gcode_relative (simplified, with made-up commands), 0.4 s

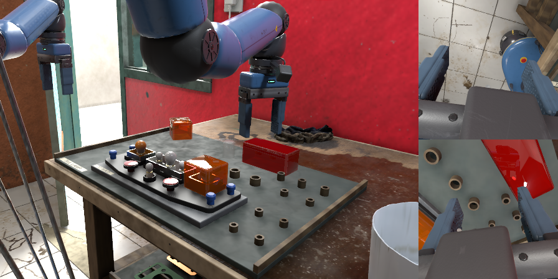R 534 -148 112, 0 0 -100, 89 -45 0, 71. L 406 444 145, 0 0 -100, 0 -100 0, 94. Base. Camera -122 -510 320, 76 58 -30, 61 -79 3

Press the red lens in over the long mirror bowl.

T1 G91 G1 X39.1 Y-3.1 Z-6.7 A0.4 B-0.1 C15.7 S70.9
